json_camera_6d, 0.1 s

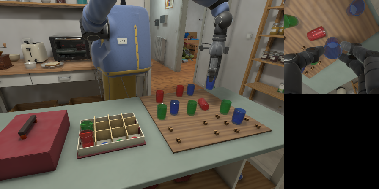R 364 -94 782, 0 91 41, 47 -36 81, 33, tips 0 -28 176, 15 29 178, -15 27 178. Base. Camera 404, 1 -91 -42
{"arm": {"position": [0.364, -0.094, 0.782], "rotation": [-0.882, -0.192, 0.430, 0.471, -0.357, 0.807], "gripper": 0.033, "thumb": [0.000, -0.028, 0.176], "index": [0.015, 0.029, 0.178], "middle": [-0.015, 0.027, 0.178]}, "base": [0.000, 0.000, 0.000]}

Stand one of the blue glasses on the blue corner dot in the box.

{"arm": {"position": [0.314, -0.086, 0.763], "rotation": [-0.882, -0.199, 0.427, 0.472, -0.358, 0.806], "gripper": 0.018, "thumb": [0.000, -0.020, 0.174], "index": [0.015, 0.021, 0.176], "middle": [-0.015, 0.022, 0.176]}, "base": [0.000, 0.000, 0.000]}
